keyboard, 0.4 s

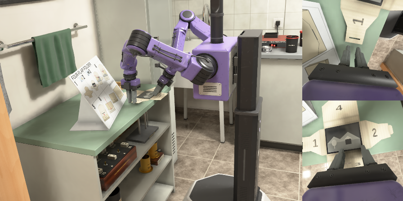R -10 607 1761, -52 82 25, 43 0 90, 50. L -147 593 1601, 0 100 1, 90 1 -44, 18. Base. Camera 626, -3 35 94, 100 8 0

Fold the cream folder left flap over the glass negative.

L> f4 w1
